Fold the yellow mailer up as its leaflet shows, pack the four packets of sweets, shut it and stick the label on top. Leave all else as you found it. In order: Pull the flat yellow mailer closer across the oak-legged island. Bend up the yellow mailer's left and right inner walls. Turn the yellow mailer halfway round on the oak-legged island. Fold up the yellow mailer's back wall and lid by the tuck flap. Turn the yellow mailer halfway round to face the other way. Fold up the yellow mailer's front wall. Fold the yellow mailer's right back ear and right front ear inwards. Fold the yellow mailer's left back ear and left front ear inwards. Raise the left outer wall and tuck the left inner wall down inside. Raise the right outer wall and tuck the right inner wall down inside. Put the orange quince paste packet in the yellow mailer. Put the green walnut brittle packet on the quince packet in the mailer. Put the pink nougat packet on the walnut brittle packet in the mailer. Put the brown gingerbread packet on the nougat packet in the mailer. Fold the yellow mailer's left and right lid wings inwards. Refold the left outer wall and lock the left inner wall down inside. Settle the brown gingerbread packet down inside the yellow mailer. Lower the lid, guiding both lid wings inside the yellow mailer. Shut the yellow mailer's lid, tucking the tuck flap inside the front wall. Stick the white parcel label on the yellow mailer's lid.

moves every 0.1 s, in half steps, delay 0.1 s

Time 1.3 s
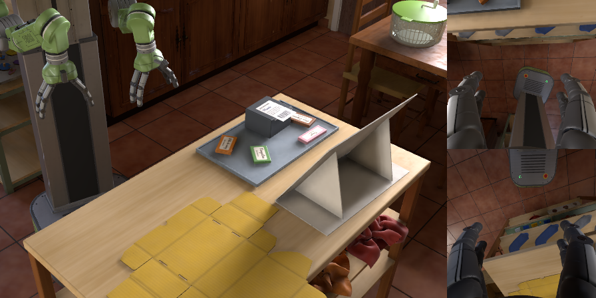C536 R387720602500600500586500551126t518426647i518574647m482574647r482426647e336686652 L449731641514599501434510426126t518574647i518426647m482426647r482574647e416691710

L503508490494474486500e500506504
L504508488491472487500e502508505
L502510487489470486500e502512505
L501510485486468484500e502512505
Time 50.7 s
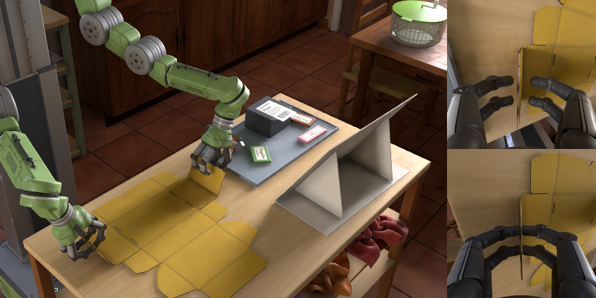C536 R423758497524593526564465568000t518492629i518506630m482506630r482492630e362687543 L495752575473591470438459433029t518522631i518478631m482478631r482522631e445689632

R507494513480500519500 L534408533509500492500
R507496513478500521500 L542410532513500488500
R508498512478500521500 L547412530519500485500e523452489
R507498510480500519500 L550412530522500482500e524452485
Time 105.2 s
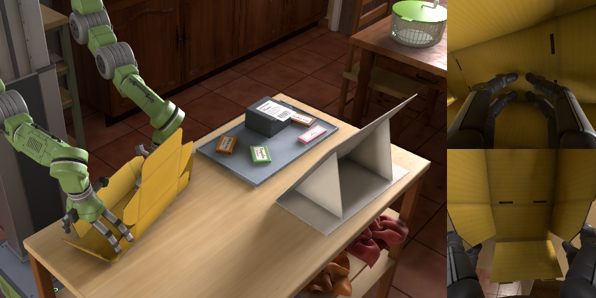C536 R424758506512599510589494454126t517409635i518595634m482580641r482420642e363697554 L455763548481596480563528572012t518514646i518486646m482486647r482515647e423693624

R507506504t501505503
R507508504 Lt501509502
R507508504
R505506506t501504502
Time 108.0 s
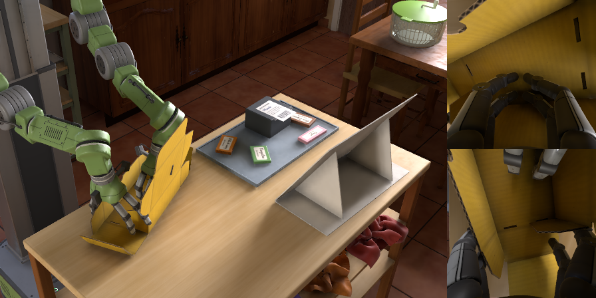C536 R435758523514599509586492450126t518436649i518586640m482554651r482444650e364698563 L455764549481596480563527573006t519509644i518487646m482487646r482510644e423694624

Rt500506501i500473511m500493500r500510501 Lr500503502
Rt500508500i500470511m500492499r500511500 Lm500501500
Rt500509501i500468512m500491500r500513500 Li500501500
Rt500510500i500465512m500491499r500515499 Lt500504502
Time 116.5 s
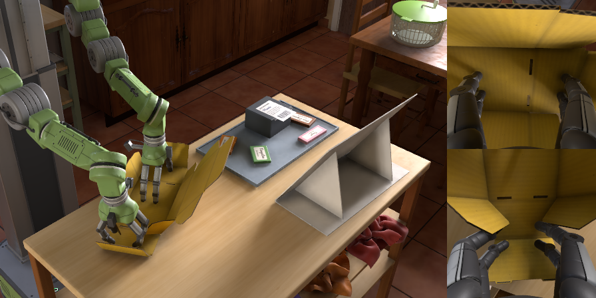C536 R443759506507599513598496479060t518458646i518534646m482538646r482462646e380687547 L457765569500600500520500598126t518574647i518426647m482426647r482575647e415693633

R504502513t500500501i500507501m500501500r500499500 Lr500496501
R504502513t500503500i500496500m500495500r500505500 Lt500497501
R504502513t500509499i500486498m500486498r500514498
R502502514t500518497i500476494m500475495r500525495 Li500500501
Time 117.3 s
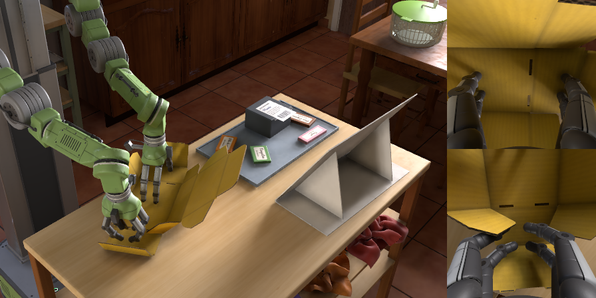C536 R444759510507599513598496479042t518468646i518526645m482527646r482473646e379688549 L457765569500600500519500598126t519574647i518425646m482425646r482574646e415693633

Rt501492502
Rt501495501
L499500501500500500500t499497501r500495502
Rt500500499
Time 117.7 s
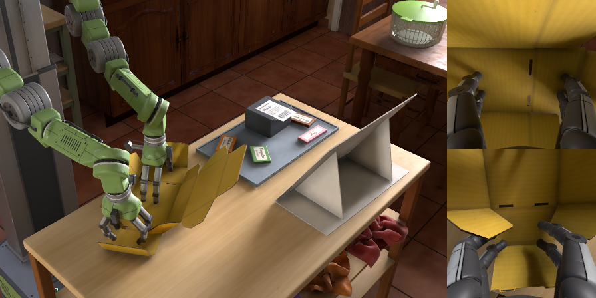C536 R444759510506599513598496479060t519460648i518536646m482535647r482464647e379688549 L457765569500600500519500598126t518574647i518425646m482425646r482574647e415693633

Lt499498501i500502502m500502501
Rt500502499
Rt500503500 Li500502501
Rt500503500 Lr500497501
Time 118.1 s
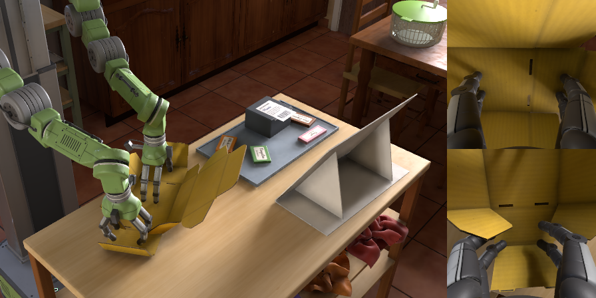C536 R444759510506599513598496479059t519461647i518536646m482535647r482464647e379688549 L457764569500600500519500598126t518573647i518426647m482426646r482573647e415693633

Rt500503500 L497508503500502500500t500499500i500502500m500501501r500498501
R500496503t500503500 L496512501
L494512503t501500500
Rt500503500 L496512504
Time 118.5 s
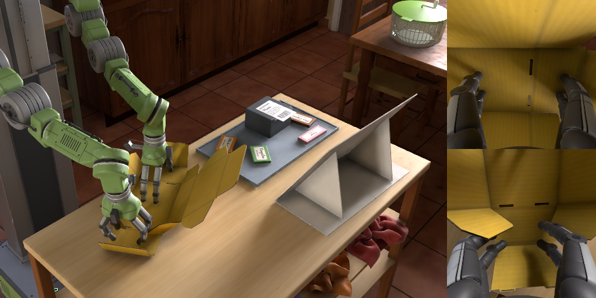C536 R444759510507599513598496479056t519463647i518536646m482535647r482464647e379688549 L457765569501600500520500598126t518574647i518426647m482426647r482574647e415693633

hold
Lr500498501
Rt500499500i500503501m500503500r500497500
R503498503t499492500i500508501m500509500r500492500
R505498506501498501500t499491500i500508500m500508500r500492500 L496514504
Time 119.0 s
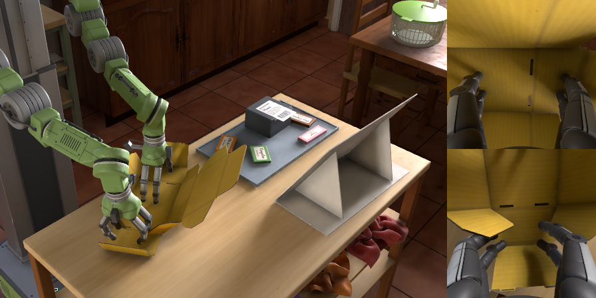C536 R444759510507599513598496479060t518462647i518539647m482538647r482462647e379688549 L457765569501600500520500598126t518574647i518426647m482427647r482574647e415693633

R508496509t500491500 Lm500500499r500497500
R508496509
R508496506501500501500t501497499 L496516504
R508496506501498501500 Lt500498501m500499500
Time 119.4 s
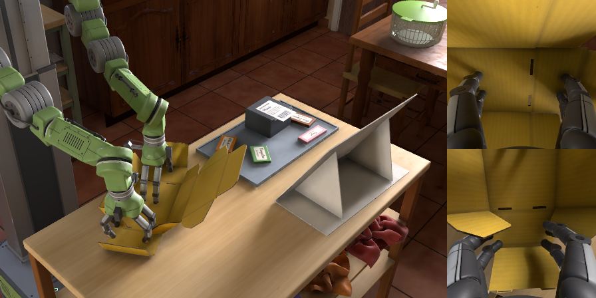C536 R446758511505599514598498480075t518453647i518544647m482543647r482456647e381686549 L457765569500600500520500598126t519575646i518426647m482427646r482574646e415693633

R510496507 Li500501500
R508498509501500501500t500501500 L496518504500502500500
R507496516t500502500 Lr500497502
R505498523t500503500 Lt500497501
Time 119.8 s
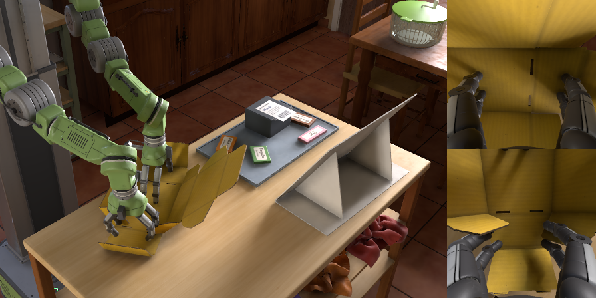C536 R448758513504599515598498481076t518453646i518544647m482544647r482456647e383685549 L457765568501600500520500598126t519575646i518427646m482427647r482574646e415693633

R505500526t500504500 L496518507i500500501
R504500524 Lt499496501m500498500
R502500517
R501500507t500502501
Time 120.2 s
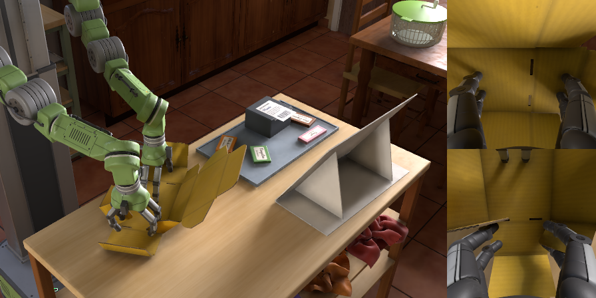C536 R448758518505599514598498481073t518456646i518544647m482544647r482456647e382686552 L457765569501600500520500598126t519574646i518426647m482426647r482574647e415693633

L496518504
Rm500501500 Li500501500m500499499
hold
hold
R501502501t501500500 Lt499496502
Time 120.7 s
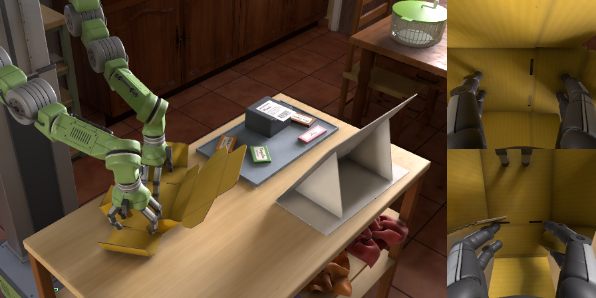C536 R449758518504599515598498481071t518457647i518544647m482544647r482456647e382686552 L457765569501600500520500598126t518574646i518426646m482426646r482574647e415693633

Lr500498501
hold
hold
Rt500499499
R503500509501500499500
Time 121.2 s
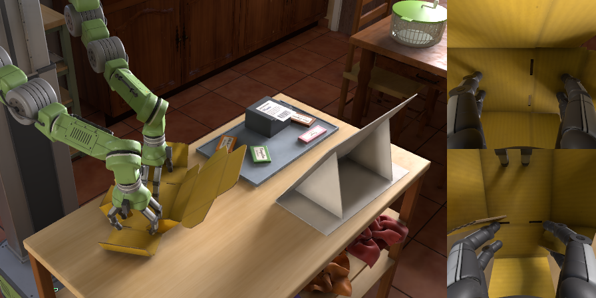C536 R449758518504599515598498481071t519457647i518544647m482544647r482456647e383686552 L457765569501600500520500598126t518574647i518426646m482426646r482574647e415693633

R504500521504500499500
R505500531
R506500536504500499500
R507500537504500499500
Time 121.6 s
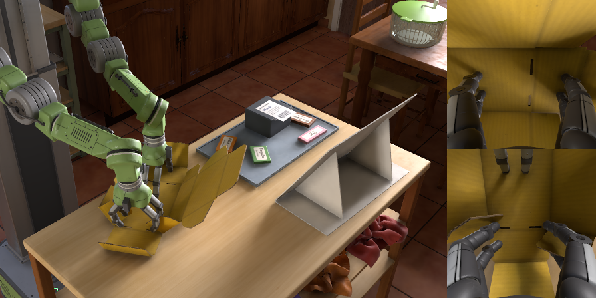C536 R450758523505598517598498481072t519456646i518544647m482544647r482456647e382687554 L457765569501600500520500598126t518574647i518426646m482426646r482574647e415693633

R509498536506500500500t500499501
R508500534506498500500m500499500
R507500537507498499500 Lt500495502
hold
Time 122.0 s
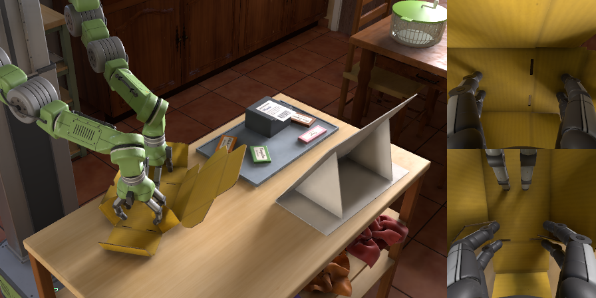C536 R451758529505598519598499481071t519456647i518543647m482542646r482456647e382688557 L457765568501600500520500598126t518575646i518426647m482426647r482574647e415693633

R499500499500500500500m500503501
R495498474497500500500 Lm500498500
R491500464497500500500m500503500
R491502464496500501500 Lm500499500
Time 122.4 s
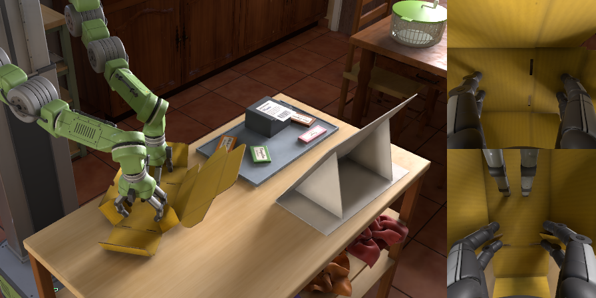C536 R451757528506598519598498481072t519456647i518544647m482543647r482456647e382688555 L457765569501600500520500598126t518574647i518426646m482425647r482573647e415693633

R492500466496500501500
R494484473 Lt500496501
R495464486 Lr500499500
R496448496t500505500i500495500m500495500r500505500
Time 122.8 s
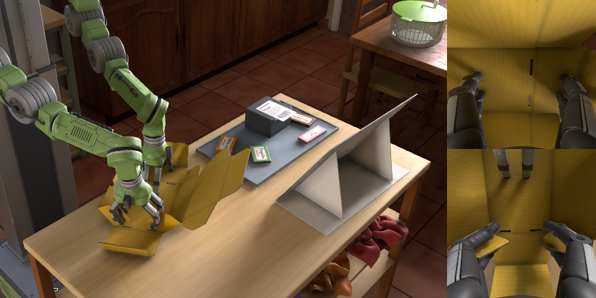C536 R449756522505598517598498481072t519456647i518544646m482545647r482456647e382686553 L457765569501600500520500598126t519574647i518426646m482425647r482574647e415693633

R499442501503500500500 Lm500500499
R498442507507500499500t500505500i500495500m500495500r500505500
R500442511510500499500i500497500m500497500
R500456508508500500500t500507499i500489499m500489499r500511499
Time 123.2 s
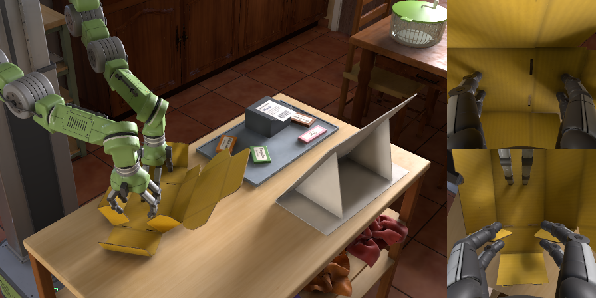C536 R449743522507598520598497481063t519461647i518539647m482540647r482461647e381681553 L457765569501600500520500598126t519574646i518426646m482426646r482574646e415693633

Rt500501500i500499500m500498500r500501500 Li500502501
R500496503 Lm500500501
hold
Rt500499500 Lt499495502
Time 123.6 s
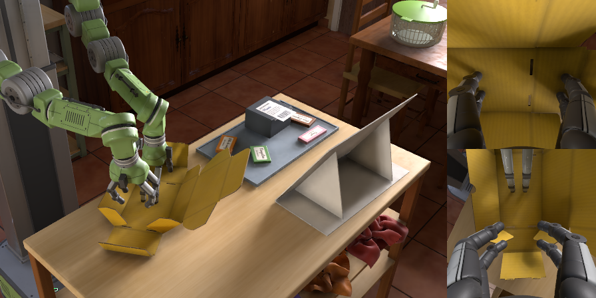C536 R449739524506597523598498481059t519462647i518537646m482537647r482463647e381679553 L457765569501600500520500598126t519574646i518426646m482425646r482574646e415693633

R501504513506498500500t500502500i500499500m500499500r500501500 Lr500499501
R505510537508498500500
R507520548510500502500 Lm500501500
R506536544508500500500e501524513 Le499504501
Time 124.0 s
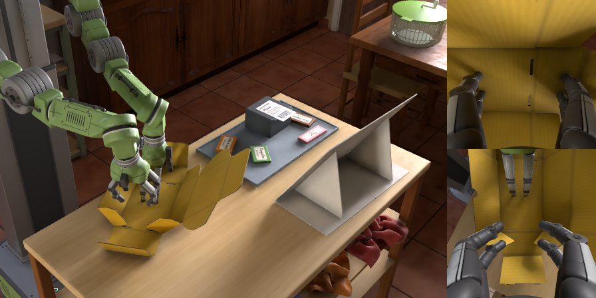C536 R450741530506596527598499482057t519464647i518537647m482537647r482463647e381680554 L457765569501600500520500598126t518574646i518426647m482426647r482574647e415693633

R505550528506500500500
R503558511
R501560501501500499500
R499564501
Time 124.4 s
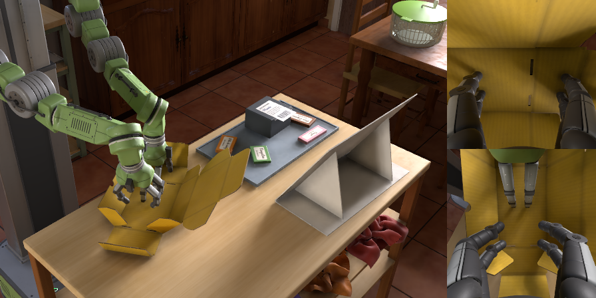C536 R450753534505595530598500482056t519464647i518536647m482536647r482464647e382685555 L457765569501600500520500598126t518574646i518426647m482426646r482574647e415693633

R500554500 Lt500494502
R500538500 Lm500501501
R500528500
R500524500
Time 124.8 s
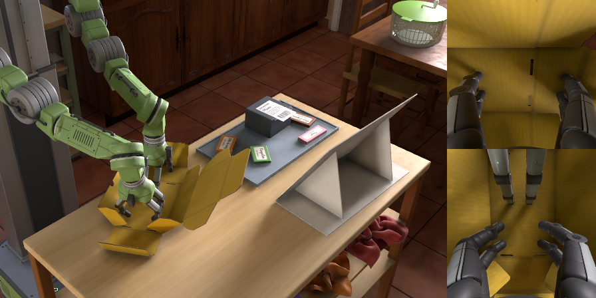C536 R450762534505595531598500482056t519464647i518536647m482536647r482464647e383688554 L457765569501600500520500598126t518574646i518426647m482426647r482574647e415693633

R496520498500504500500 L499516501499504501500
R489518497500512500500 L504516496500510503500
R486518494500518500500r500503501 L510514490500516503500r500499500
R485518492501520501500 L513514488500520500500t499495502
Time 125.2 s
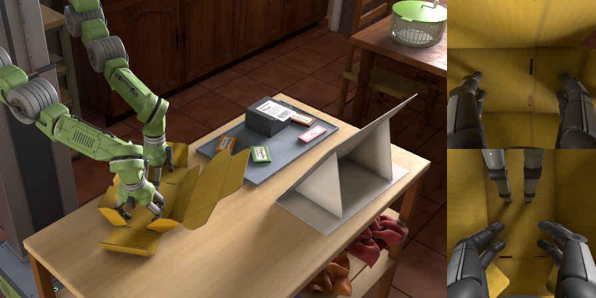C536 R450763533508595529597499476056t519464647i518536647m482537646r482465646e381689555 L457765568500600500524500597126t519573647i518426647m482426647r482575647e416693631

R483516494501520501500 L515514486500522500500i500501501
R482516492501520501500m500498501r500498502 L515514483500522500500t498496502m500499499
R482516492503520500500r500495502 L515514483500520500500m500498499r500498501
R483516494504520502500r500493502 L515514483500520500500
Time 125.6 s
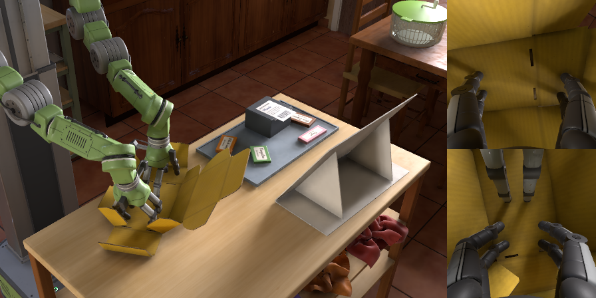C536 R448763532513595527593499462056t519464647i518536647m482538646r482470646e376692556 L460765566500600500538500592126t519574647i518427648m482428647r482575646e419693629

R482518495503522503500m500497500r500490502 L515514483500520500500i500499500m500497499
R482518495503522503500r500488502 L513514482500522500500r500497501
R480518497503520503500r500487502 L513514482500522500500i500499499m500497499
R483518500503520503500m500496500r500486502 L512514481499520499500t498496501r500497501
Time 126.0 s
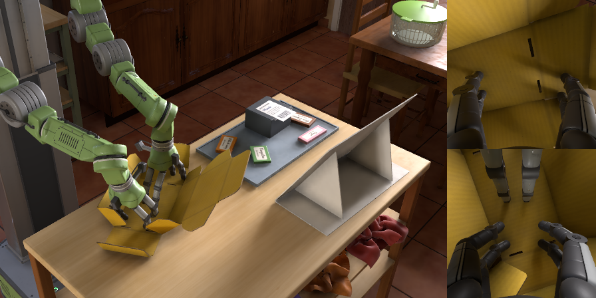C536 R446763530517595526586498449056t519464647i518536647m482537647r482471646e372693558 L463765562500600500551500586126t519573647i518427648m482427647r482574646e421692625

R483518502503520503500r500485502 L512514481499520499500
R483518502503520503500r500484502 L512514481499522499500t498497501r500497501
R483518502503520503500r500483502 L512514481500522500500
R483518502503520503500m500495500r500483502 L509514480499522501500m500498499
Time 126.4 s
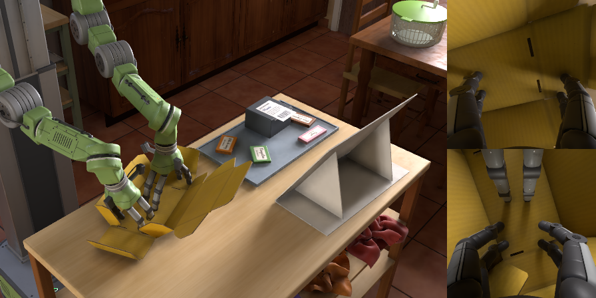C536 R444763529520595523578499437056t519464647i518536647m482537647r482468646e369695559 L466765558500600500563500578126t518573647i518426646m482426647r482574646e424691621

R484518504503516500500 L506514483499518501500m500498499
R489518505503510500500r500484502
hold
Rr500484502
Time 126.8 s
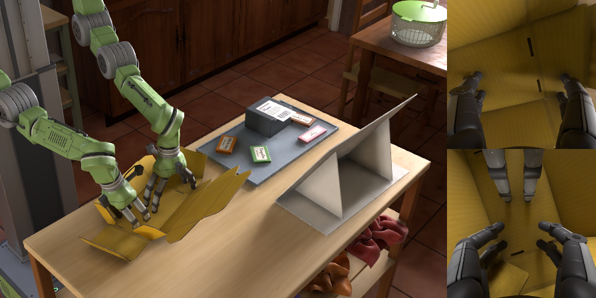C536 R443762529522595521571499430056t519464647i518536647m482534647r482466646e367695560 L467765556500600500570500572126t518574647i518426647m482426646r482574646e425691619

Rm500499500r500483502
R491514508 L499512499
R488508508501500501500 L500508500
R486504508m500500501r500484502 L500502500
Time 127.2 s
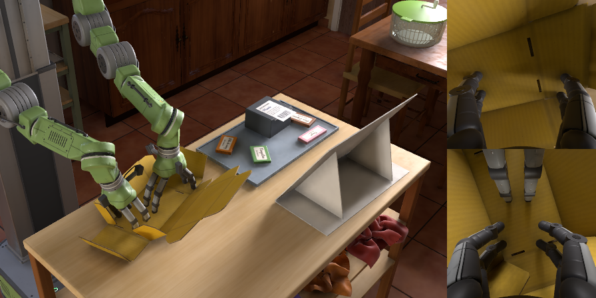C536 R443762530521595521571500430056t519464647i518536647m482534647r482462647e367695561 L467765556500600500570500572126t518573647i518426647m482426646r482574646e425691619

R487498507m500502500 L501498499t499498501
R486496508501504499500r500491501e484512509 L501498499499506499500e501498501
R487496510501510499500r500496500e489508505 L502498496499512499500m500501501r500500501e504502496
R487498510500514500500r500503500 L503498494499516501500
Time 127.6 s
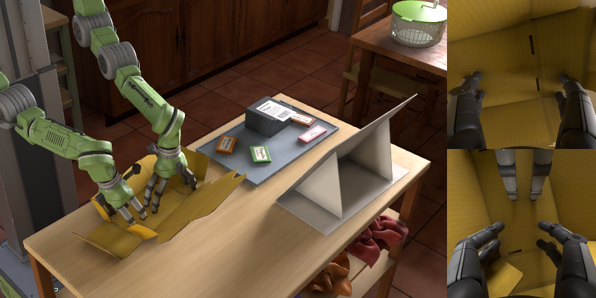C536 R440762531522595522569500428056t519464647i518536647m482535647r482452649e364697563 L468764555500600500573499569126t518572648i518426646m482424646r482572647e425691619

R490498510499516499500r500505499 L503498492499516501500t500500499r500501500
R491500508500516500500r500508499 L503500492499516501500t500501499m500501500
R491500508500516500500r500508499 L505500490500516500500m500501500
R491500508500516500500r500507499 L505500490500516500500t501502500r500501500
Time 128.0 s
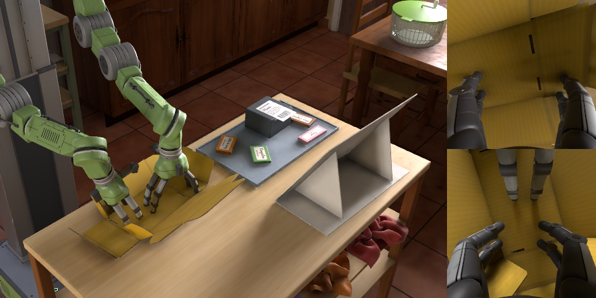C536 R438762532525595518559500419056t519464647i518536647m482536647r482460647e360698566 L469764553500600500581500558126t517573647i518426646m482426647r482574647e427690616

R491500508500516500500r500505499 L502500490499516499500
R493498510500516500500 L502500493499516499500t501501500
R493498510500516500500 L503498492499518501500r500499500
R493500510500512500500 L502500493499514501500
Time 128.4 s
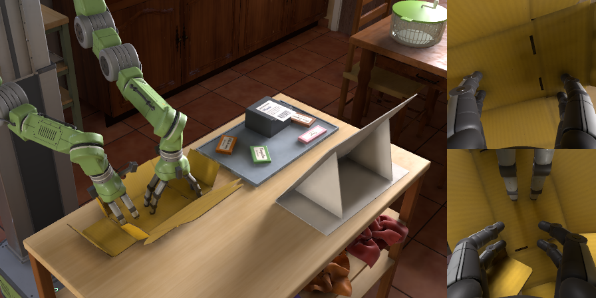C536 R437762534527595515550500413056t519464647i518536647m482536647r482464646e357699568 L470764551500600500587500549126t518574647i518426646m482426647r482575647e428690615

hold
R499500501500502500500
Lr500499500
R499500501
